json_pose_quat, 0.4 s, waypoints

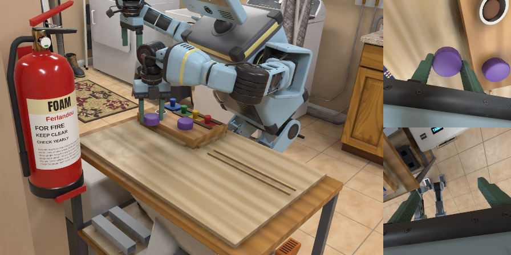R 394 -271 1016, 0 0 -100, 0 -100 0, 110. L 537 133 895, 0 0 -100, -93 36 0, 51. Base. Camera 1115 1125 1415, -54 -72 -44, -81 58 5
{"right": {"position": [0.394, -0.271, 1.016], "rotation": [0.000, -1.000, 0.000, 0.000], "gripper": 0.110}, "left": {"position": [0.537, 0.133, 0.895], "rotation": [0.002, -0.567, 0.824, -0.001], "gripper": 0.051}, "base": [0.000, 0.000, 0.000]}

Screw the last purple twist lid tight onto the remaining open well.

{"left": {"position": [0.514, 0.113, 0.906], "rotation": [0.003, -0.855, 0.519, 0.000], "gripper": 0.040}}
